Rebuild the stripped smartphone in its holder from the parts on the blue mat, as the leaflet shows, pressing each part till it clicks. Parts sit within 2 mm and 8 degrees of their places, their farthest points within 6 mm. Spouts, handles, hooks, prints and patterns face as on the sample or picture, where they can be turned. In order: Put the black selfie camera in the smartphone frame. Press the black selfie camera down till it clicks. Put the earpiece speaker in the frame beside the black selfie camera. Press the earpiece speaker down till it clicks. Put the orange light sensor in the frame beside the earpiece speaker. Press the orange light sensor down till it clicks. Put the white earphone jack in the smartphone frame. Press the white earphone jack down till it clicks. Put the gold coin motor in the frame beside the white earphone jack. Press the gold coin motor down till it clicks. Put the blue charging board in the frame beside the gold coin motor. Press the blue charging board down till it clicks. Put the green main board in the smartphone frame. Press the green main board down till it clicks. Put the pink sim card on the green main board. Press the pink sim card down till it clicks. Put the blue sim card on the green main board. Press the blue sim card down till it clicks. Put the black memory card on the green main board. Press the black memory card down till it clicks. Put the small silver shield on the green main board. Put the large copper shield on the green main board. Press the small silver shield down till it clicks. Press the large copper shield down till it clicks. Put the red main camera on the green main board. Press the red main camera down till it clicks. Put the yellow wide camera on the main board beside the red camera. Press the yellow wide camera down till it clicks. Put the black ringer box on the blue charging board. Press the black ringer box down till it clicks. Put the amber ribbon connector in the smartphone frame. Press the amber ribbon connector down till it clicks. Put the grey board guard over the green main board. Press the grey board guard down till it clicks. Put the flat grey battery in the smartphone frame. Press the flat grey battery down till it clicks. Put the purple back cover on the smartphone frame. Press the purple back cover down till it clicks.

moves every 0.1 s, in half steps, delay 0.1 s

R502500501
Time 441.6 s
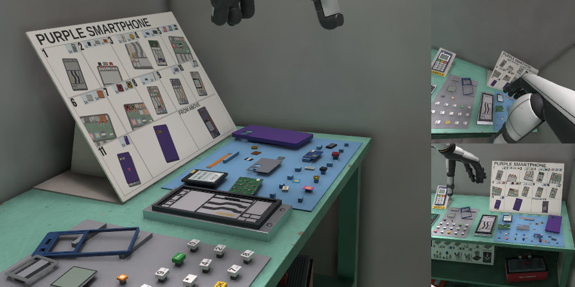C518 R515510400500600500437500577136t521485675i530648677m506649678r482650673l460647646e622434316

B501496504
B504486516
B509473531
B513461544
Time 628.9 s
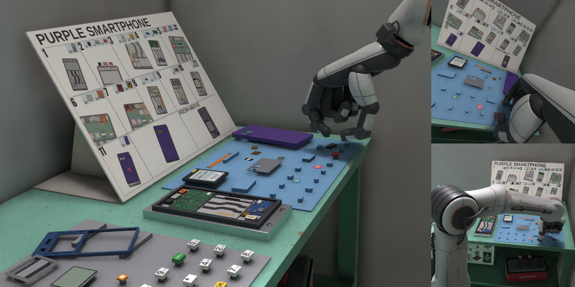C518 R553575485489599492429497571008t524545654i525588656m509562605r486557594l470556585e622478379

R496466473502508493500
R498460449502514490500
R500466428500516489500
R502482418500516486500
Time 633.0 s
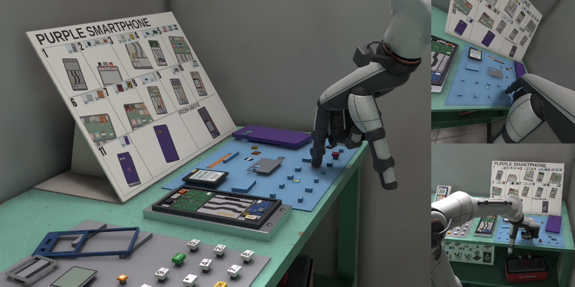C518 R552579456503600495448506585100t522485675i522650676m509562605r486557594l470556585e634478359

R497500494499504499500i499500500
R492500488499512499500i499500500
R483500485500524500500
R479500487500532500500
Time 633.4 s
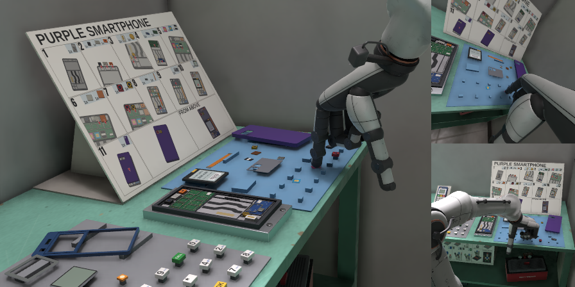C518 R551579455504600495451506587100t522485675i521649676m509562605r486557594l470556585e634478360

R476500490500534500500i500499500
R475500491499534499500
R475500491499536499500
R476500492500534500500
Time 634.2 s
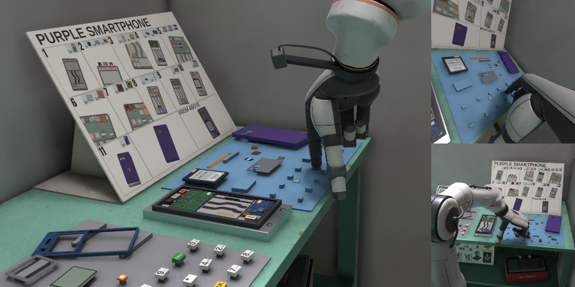C518 R541579451500600494500506600099t522485675i521648676m509562605r486557594l470556585e627477369

R501480501500500500500
R501470501
R500472500
R501482499
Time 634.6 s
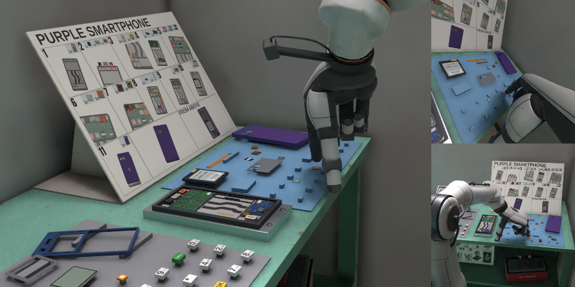C518 R540574451500600494502506600099t522485675i521648676m509562605r486557594l470556585e627477368

hold
R500496500
Rt500503501i500496502
hold
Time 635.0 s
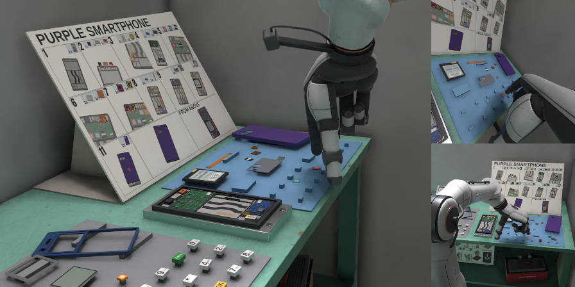C518 R540573451500600494502506600099t522485675i521648676m509562605r486557594l470556585e628477368

R501500501i500497501
hold
Rt500501500
hold
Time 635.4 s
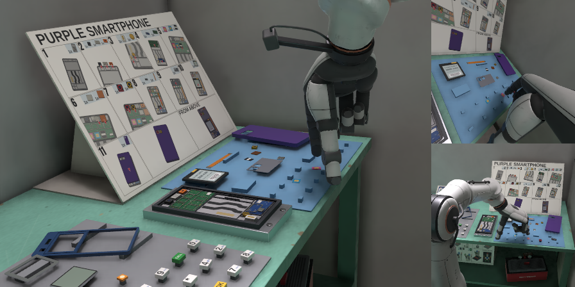C518 R541573451500600494502506600094t522487676i521644677m509562605r486557594l470556585e628477368

hold
hold
R513498502500486500500
R523496503500472500500
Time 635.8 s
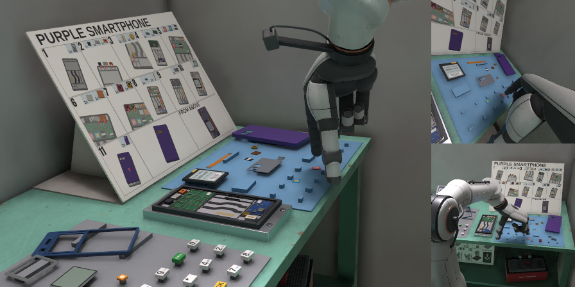C518 R540573451500600494502506600094t522488676i521645677m509562605r486557594l470556585e628477368

R527494505500470500500
R525494506501472501500
R517496503501484501500
R507498502
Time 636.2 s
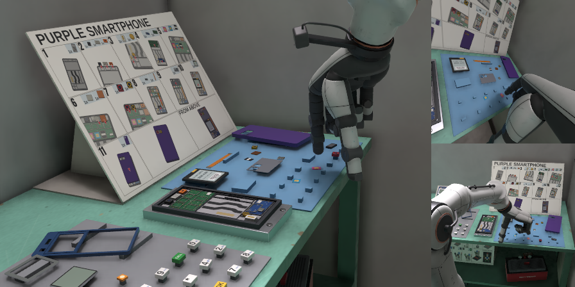C518 R546572452502600494481506598094t522488676i521645677m509562605r486557594l470556585e634477363

R500500500500500500500
hold
hold
hold
R496518498t500497499i500503499
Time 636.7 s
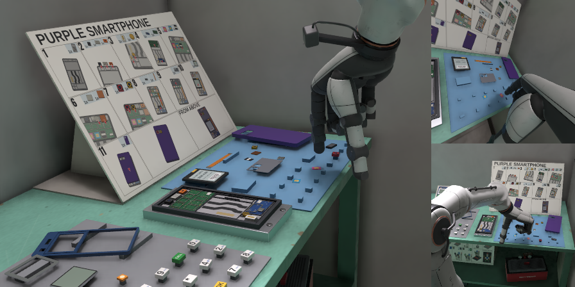C518 R546572452502600495479506598094t522488676i521645677m509562605r486557594l470556585e635478362

R493534498t500496499i500504499
R496532498
R499520499500500500500
R501514499
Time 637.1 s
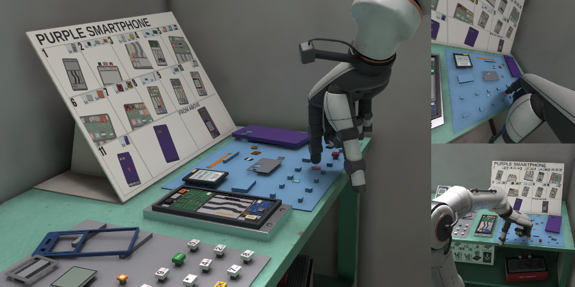C518 R545578452502600494479506598100t522484675i521649676m509562605r486557594l470556585e632477364

R500510500
hold
hold
hold
R503500497500502500500
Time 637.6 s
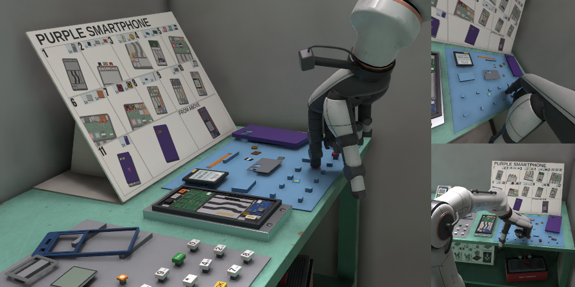C518 R545579452502600495479506598100t522484675i521649676m509562605r486557594l470556585e632477365

R502500496500508500500
R494500494500518500500i501499500
R486500494499526499500
R483500497499528499500
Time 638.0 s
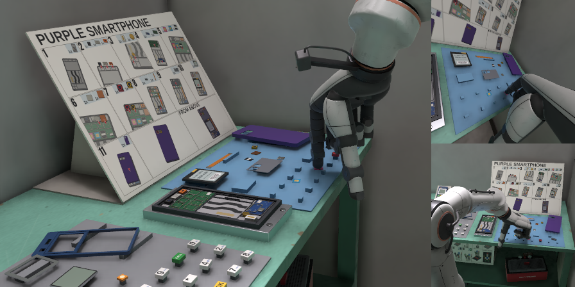C518 R545579451501600495485505599100t522484675i521648676m509562605r486557594l470556585e631477365

R483502497500528500500
R484502498500526500500
R487500498499522499500
R494496500499514499500
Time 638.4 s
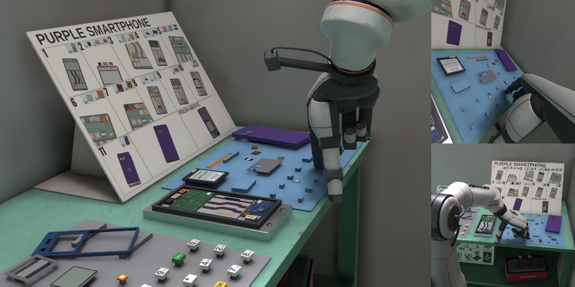C518 R541579451500600495509505599099t522484675i522648676m509562605r486557594l470556585e624477370

R499490501
R500480500i499500500
R500468500
R500470500
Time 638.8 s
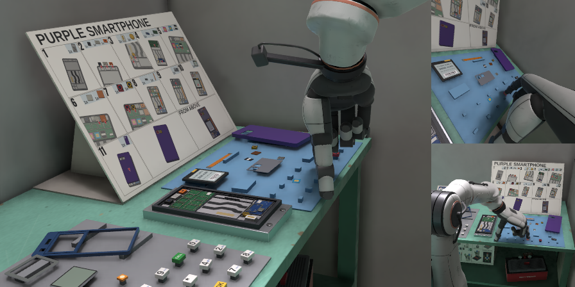C518 R540577451500600494513506599099t522484675i522648676m509562605r486557594l470556585e624477370

R503482500
R503492500
R500496500
hold
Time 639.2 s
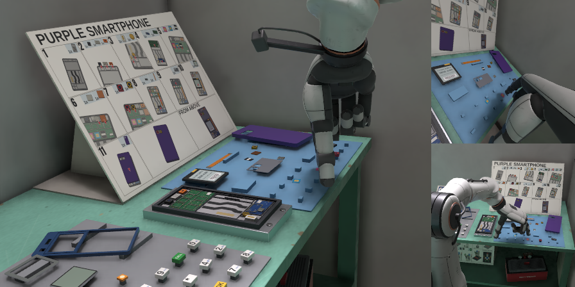C518 R540573450500600494513506599099t522484675i521648676m509562605r486557594l470556585e625477370

Rt500504501i500496501
hold
Ri500497501
hold
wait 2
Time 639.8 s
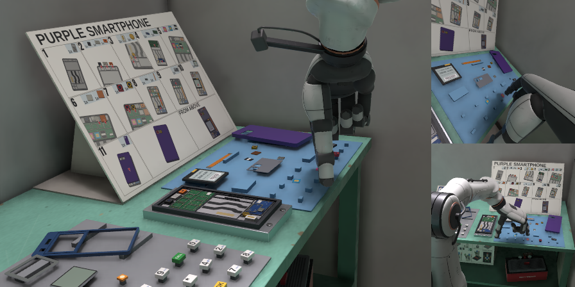C518 R540573450500600494513506599093t522488676i521645677m509562605r486557594l470556585e625477370

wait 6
R503498506499496501500t500507500i500491501
R504496510499492501500t500513500i500485501
R507496513500488503500t500513500i500486500
R505498514500484503500t500512500i500489500
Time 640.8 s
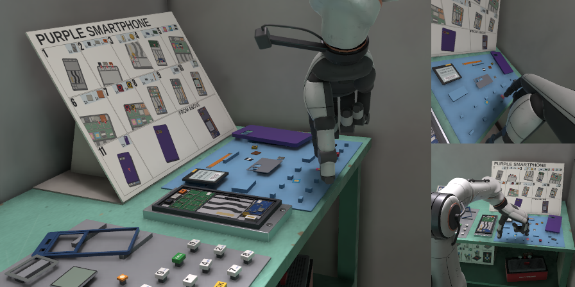C518 R540572452500600493509507599078t522498677i521632678m509562605r486557594l470556585e626477369

R505500514500480503500t499513500i500488500
R504500513500478503500t500514500i500487500
R505498514500478503500t500512500i500488499
R505498514498478504500t500510498i500488489
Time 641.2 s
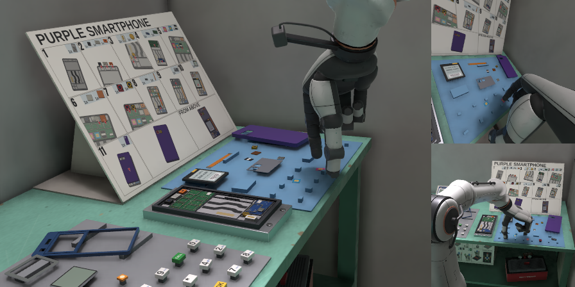C518 R541573455499600493491507599052t522516676i521615678m509562605r486557594l470556585e628477367

R505498514498478504500t500509492i501488482
R505498514501478504500t500510485i502489481
R504498513501478504500t501507486i502490489
R504500513498478504500i502490496
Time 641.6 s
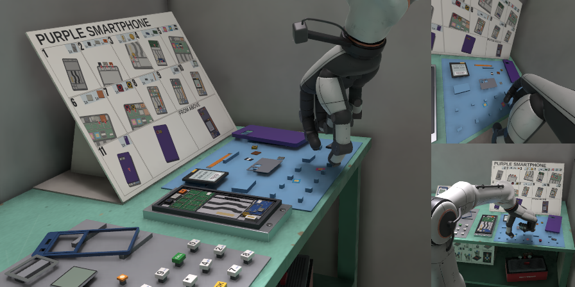C518 R542573458498600492475507597032t522528666i523601658m509562605r486557594l470556585e629477366

R505500514498478504500t501506491i501490499
R505498514500480506500t502511494i501495500
R505498514501480504500t502511496i501495500
R504498513501478504500t501508499
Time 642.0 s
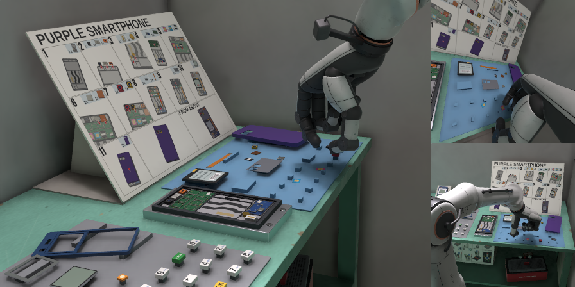C518 R543573462497600491457507590017t524538655i525591657m509562605r486557594l470556585e629477366

R503500514500478506500i500497500
R504500516500478506500
R505500514501478504500t500502500
R505502514501478504500t500503500
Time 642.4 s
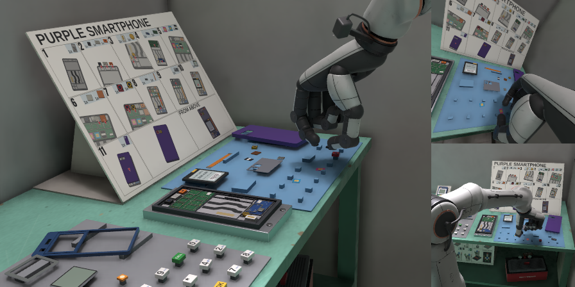C518 R543573464496599490444505583011t524542655i525588657m509562605r486557594l470556585e628477367

R504502513501478504500t500500499i500498499
R504502513500478506500t501504497i501494497m500500497r500500497l501500497
R504502513500478506500t500501499i500498499m500500501r499500500l501500500
R504504516501478504500t501505499i501496499m500500498r500500498l500500498
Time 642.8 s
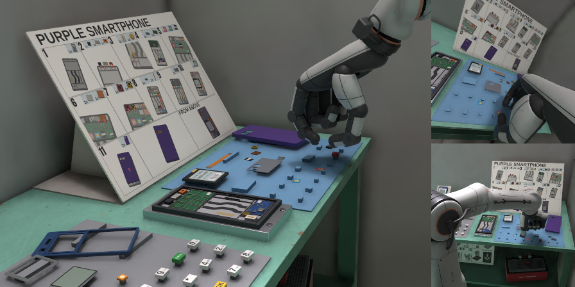C518 R544573467494599490430503572007t525545653i525585655m509562603r486557592l470556583e626477369

R503504514501478504500t500500502i500503502m500500502r500500502l500500502
R504506513501478504500r500500501
R504506510501478504500i499503501
R504508510500480506500
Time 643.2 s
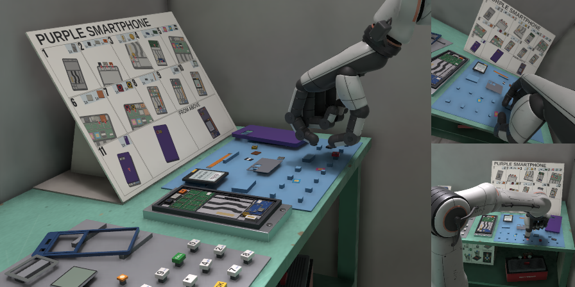C518 R544574471493599491419500559007t525546655i526587657m509561605r486557594l470556585e623477374

R503510509500482506500
R503510506501486504500
R503510503501490501500
R501510501
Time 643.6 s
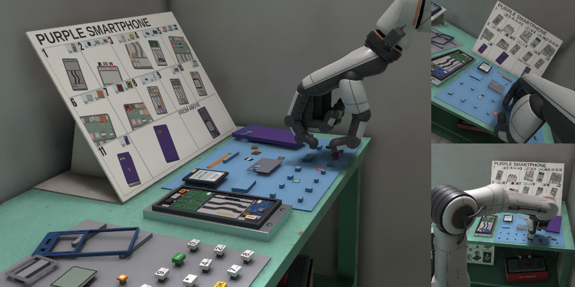C518 R545577472491599490412497548007t525546655i525587657m509561605r486557594l470556585e622478379

R500506500
R501502499
hold
hold
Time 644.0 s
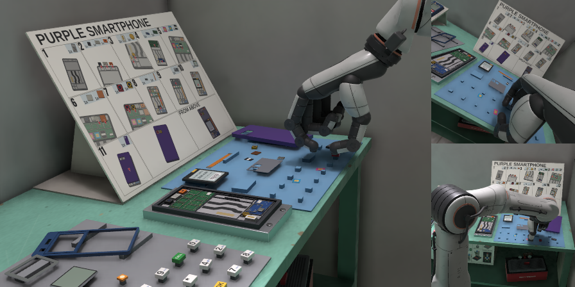C518 R545578472492599490412497547007t525546655i525587657m509561605r486557594l470556585e621478380

hold
R496508496
R493518493
R492524491
R494526494
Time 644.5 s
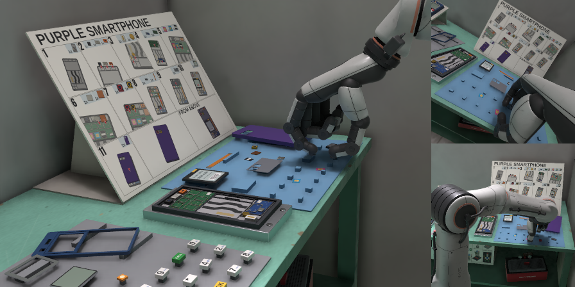C518 R544581471492599490412497547007t525546655i525587657m509561605r486557594l470556585e620478381

R499526496
R500520497
R501510499
hold
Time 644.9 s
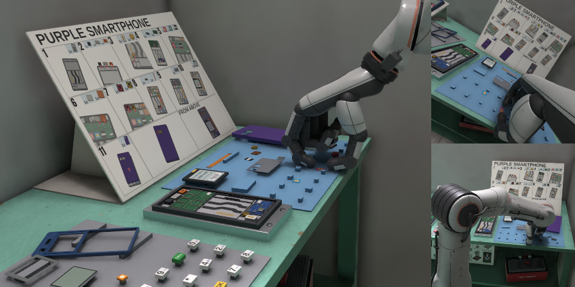C518 R543585471492599490412497547007t525546654i525587657m509561605r486557594l470556585e620478382

hold
Rt499503501i500497500
Rt499505501i500495500
hold
Ri501495500
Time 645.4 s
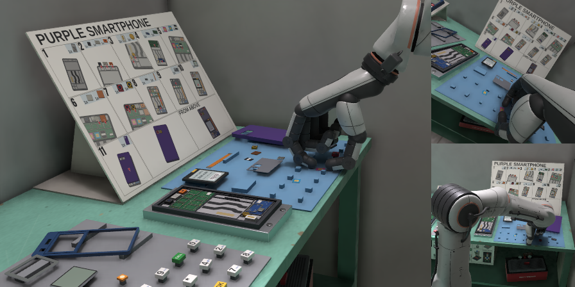C518 R543585471492599490412497547000t524551654i525584657m509561605r486557594l470556585e620478382

Rt500502500i500495500
Rt500498500i500498500
Rt500499500i500499499m500500499r500500499l500500498
Rm500500496r500500496l500500497
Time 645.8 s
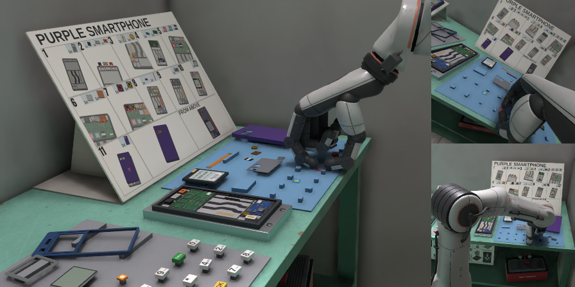C518 R543585471491599490412497547000t524551654i526582657m509561605r486557594l470556585e620478382

Rt500501500i500498499l501500496
Rm500500496r500500496l501501497
hold
Rm500501498r500501498l500501498
hold
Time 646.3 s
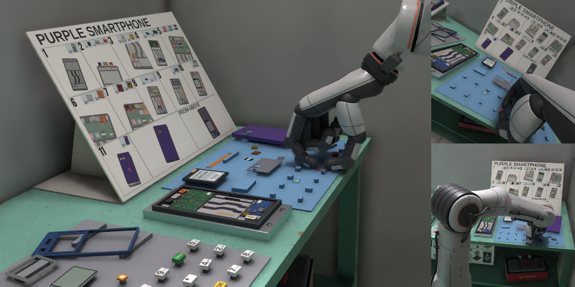C518 R543586471491599490412497547000t524551654i526582656m509562599r486558588l470557579e620478382

hold
R500498500
R500494500l501499501
R500488500i500499500m500500501r500500501
R499478499
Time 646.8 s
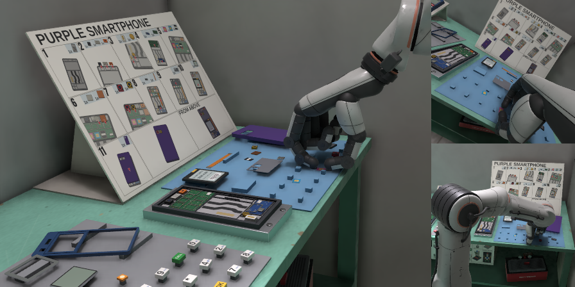C518 R543585471492599490412497547000t524550654i526581656m509562599r486558588l470557580e620478382

R493462496l500500501
R480448488m500500501r500500501
R458450471500502500500
R437460452500504500500m500500502
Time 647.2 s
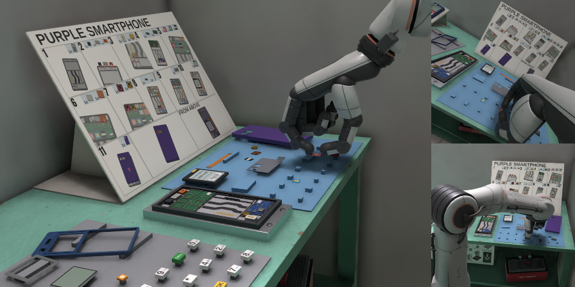C518 R538575468491599490412497548000t524551654i526582657m509562600r486558589l470556581e621477378

R426478440500504500500l501500501
R425492439500504500500
R422498436499504501500r499500501
R422498436500504503500
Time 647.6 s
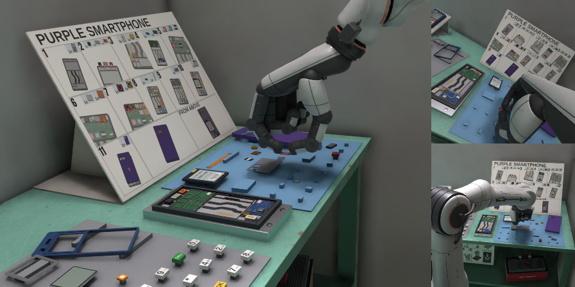C518 R523572456492599490414498550000t524551654i526582657m509562601r486558590l470556582e622477375

R424498437500506503500
R425498439500506503500
R424498437500504503500
R424500437500504503500
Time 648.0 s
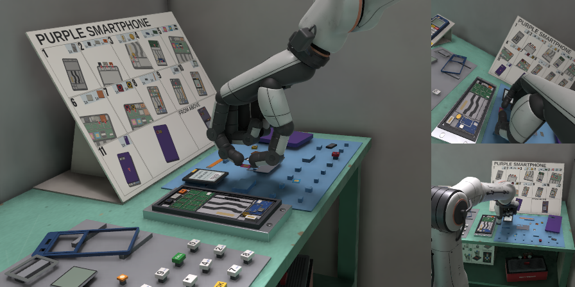C518 R504572441491599491416497554000t524551654i526582657m509562602r486558590l470556582e619477375

R428502442500504503500
R436506448500504503500
R449514458
R464518468499502501500
